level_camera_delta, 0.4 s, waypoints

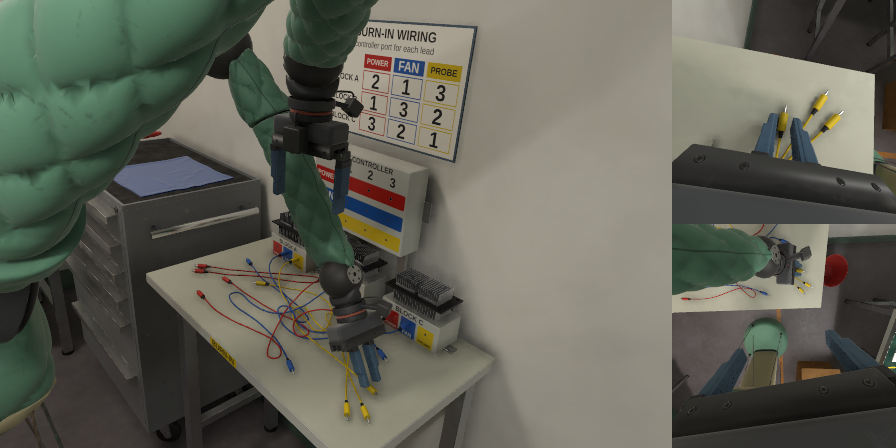R -29 256 715, 0 100 0, 81 0 -59, 110. L 108 648 759, 33 85 -41, -78 0 -63, 20. Base. Camera 1476, 2 39 92, 100 -6 0

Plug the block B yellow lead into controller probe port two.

R500500501 L500512500500500500499 B500500500
